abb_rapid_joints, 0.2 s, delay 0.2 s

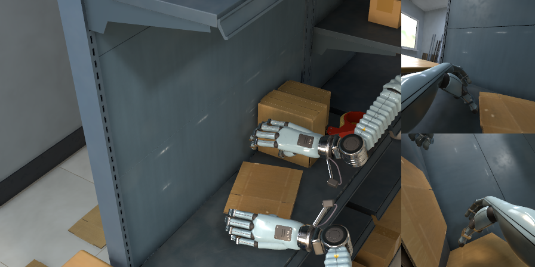R joints 89 55 -97 115 -9 -70 81, 661 -68 88, 63 -32 -71, 75 48 45, 70, tips 16 46 128, 25 132 127, 6 132 127, -11 133 122, -27 136 106. L joints 26 48 -41 125 -29 -70 127, 587 157 35, 65 -49 -58, -73 -61 -30, 69, tips 16 -46 128, 25 -132 127, 6 -132 127, -11 -133 122, -27 -136 106. Torso joints 322. Camera -16 1122 1124, 50 -64 -58, -81 -58 -5
T_ROB_R: MoveAbsJ [89.1,55.0,-97.2,114.6,-9.0,-69.7,81.0], vmax, fine, tool0;
T_ROB_R: g_MoveTo 70.3;
T_ROB_R: Set_thumb [16.0,45.6,127.7];
T_ROB_R: Set_index [24.8,132.5,127.3];
T_ROB_R: Set_middle [6.4,132.2,127.2];
T_ROB_R: Set_ring [-11.3,133.1,122.4];
T_ROB_R: Set_little [-27.4,135.6,106.4];
T_ROB_L: MoveAbsJ [26.4,47.8,-41.4,124.6,-29.2,-70.2,127.2], vmax, fine, tool0;
T_ROB_L: g_MoveTo 69.4;
T_ROB_L: Set_thumb [16.2,-46.0,127.7];
T_ROB_L: Set_index [24.8,-131.8,127.4];
T_ROB_L: Set_middle [6.4,-132.0,127.2];
T_ROB_L: Set_ring [-11.3,-133.1,122.4];
T_ROB_L: Set_little [-27.4,-135.5,106.3];
Set_torso [322.3];

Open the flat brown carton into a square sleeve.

T_ROB_R: MoveAbsJ [87.5,55.6,-98.8,113.0,-12.1,-67.9,83.4], vmax, fine, tool0;
T_ROB_R: g_MoveTo 70.1;
T_ROB_R: Set_thumb [16.2,46.0,127.8];
T_ROB_R: Set_index [24.8,132.7,127.3];
T_ROB_R: Set_middle [6.5,131.7,127.2];
T_ROB_R: Set_ring [-11.3,133.4,122.4];
T_ROB_R: Set_little [-27.4,135.7,106.5];
T_ROB_L: MoveAbsJ [25.5,49.5,-40.6,124.8,-28.5,-68.4,128.0], vmax, fine, tool0;
T_ROB_L: g_MoveTo 69.2;
T_ROB_L: Set_thumb [15.9,-45.4,127.6];
T_ROB_L: Set_index [24.8,-132.0,127.4];
T_ROB_L: Set_middle [6.4,-131.8,127.2];
T_ROB_L: Set_ring [-11.3,-133.4,122.4];
T_ROB_L: Set_little [-27.4,-135.3,106.2];
